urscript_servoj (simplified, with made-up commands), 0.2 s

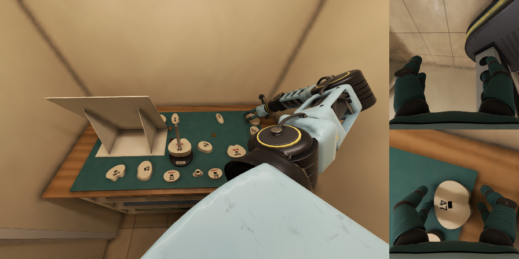R joints 58 103 -113 67 165 -23 32, 254 -753 890, 46 -21 -86, -46 -89 -3, 94, tips 19 -55 131, 19 55 131, -19 55 131, -19 -55 131. L joints -7 21 -84 24 -85 21 -59, -79 288 505, -42 -12 -90, 62 -76 -19, 112, tips 19 66 131, 19 -66 131, -19 -66 131, -19 66 131. Torso joints 783. Base. Head -46 50. Camera 104 -57 1478, 44 -45 -77, -72 -70 0
right: servoj([1.0055, 1.7988, -1.9723, 1.1686, 2.8783, -0.4054, 0.5590])
right: rq_move(39)
right: set_thumb([0.019, -0.055, 0.131])
right: set_index([0.019, 0.055, 0.131])
right: set_middle([-0.019, 0.055, 0.131])
right: set_ring([-0.019, -0.055, 0.131])
left: servoj([-0.1228, 0.3620, -1.4671, 0.4250, -1.4775, 0.3589, -1.0275])
left: rq_move(0)
left: set_thumb([0.019, 0.066, 0.131])
left: set_index([0.019, -0.066, 0.131])
left: set_middle([-0.019, -0.066, 0.131])
left: set_ring([-0.019, 0.066, 0.131])
set_torso([0.783])
set_base([0.000, 0.000, 0.0000])
set_head([-0.7974, 0.8800])

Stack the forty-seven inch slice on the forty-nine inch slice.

right: servoj([1.4152, 1.8739, -2.2707, 1.1757, 2.9000, -0.3961, 0.3979])
right: rq_move(40)
right: set_middle([-0.019, 0.056, 0.131])
right: set_ring([-0.019, -0.056, 0.131])
left: servoj([-0.1229, 0.3619, -1.4661, 0.4244, -1.4765, 0.3597, -1.0294])
set_base([0.000, 0.000, -0.0002])
